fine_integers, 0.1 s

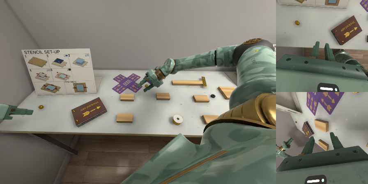R 479 -320 96, 31 68 -66, -28 -60 -75, 53. L 583 221 170, 34 -33 -88, -70 -71 0, 19. Base. Head -34 47. Camera 127 -45 538, 56 -38 -73, -57 -83 0
47872,-31974,9568,-22522,4946,-2223,5322,58300,22137,17015,26664,-10901,6756,1923,0,0,0,-6005,8230

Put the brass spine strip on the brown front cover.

45939,-37070,9208,-23441,5785,-2265,5022,58321,22161,17028,26672,-10899,6755,1923,1,10,2,-5998,8231
